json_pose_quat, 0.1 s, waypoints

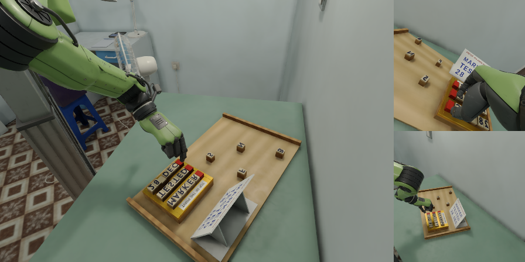R 203 -495 903, 3 -12 -99, 25 -96 12, 14, tips 16 27 124, 16 68 125, 7 44 66, -11 42 59. Base. Camera 46 -919 1361, 37 67 -64, 84 -54 -8
{"arm": {"position": [0.203, -0.495, 0.903], "rotation": [0.060, 0.990, 0.129, 0.005], "gripper": 0.014, "thumb": [0.016, 0.027, 0.124], "index": [0.016, 0.068, 0.125], "middle": [0.007, 0.044, 0.066], "ring": [-0.011, 0.042, 0.059]}, "base": [0.000, 0.000, 0.000]}

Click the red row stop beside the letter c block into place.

{"arm": {"position": [0.201, -0.494, 0.908], "rotation": [0.070, 0.991, 0.109, 0.011], "thumb": [0.015, 0.026, 0.124], "index": [0.016, 0.067, 0.125], "middle": [0.007, 0.045, 0.070], "ring": [-0.010, 0.040, 0.065]}}
